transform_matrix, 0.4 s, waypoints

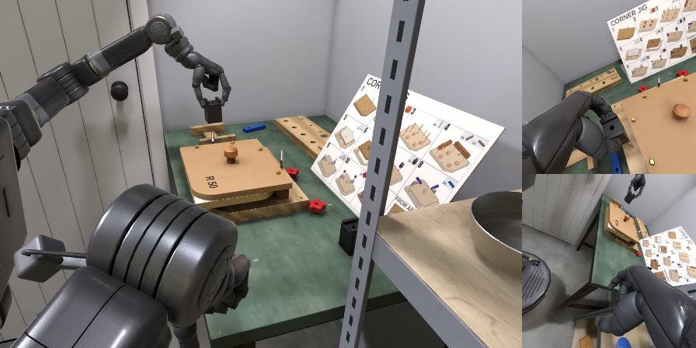R 361 -247 144, 0 0 -100, 34 94 0, 35, tips 15 12 124, 15 81 125, 6 43 75, -10 40 67, -21 39 59. L 504 436 191, 3 -26 -97, -100 -10 -1, 34, tips 15 -20 124, 23 -69 126, 6 -69 125, -10 -42 56, -22 -42 51. Base. Camera 342 -542 492, 26 84 -47, 96 -29 1
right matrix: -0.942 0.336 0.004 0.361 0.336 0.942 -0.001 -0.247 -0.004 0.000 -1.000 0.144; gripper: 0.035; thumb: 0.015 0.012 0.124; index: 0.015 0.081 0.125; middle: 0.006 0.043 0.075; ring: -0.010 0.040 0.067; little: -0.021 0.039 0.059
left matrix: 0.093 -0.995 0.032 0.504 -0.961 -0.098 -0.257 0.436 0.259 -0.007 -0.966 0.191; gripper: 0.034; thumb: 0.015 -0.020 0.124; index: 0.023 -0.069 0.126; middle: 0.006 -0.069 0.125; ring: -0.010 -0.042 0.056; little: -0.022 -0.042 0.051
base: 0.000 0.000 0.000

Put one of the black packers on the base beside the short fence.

right matrix: -0.942 0.336 0.004 0.361 0.336 0.942 0.000 -0.247 -0.004 0.002 -1.000 0.144; ring: -0.010 0.041 0.066; little: -0.021 0.038 0.059
left matrix: 0.015 -1.000 0.002 0.493 -0.965 -0.015 -0.261 0.425 0.261 0.002 -0.965 0.171; gripper: 0.020; thumb: 0.018 -0.046 0.117; index: 0.022 -0.054 0.122; middle: 0.005 -0.058 0.121; ring: -0.011 -0.042 0.056; little: -0.021 -0.042 0.051
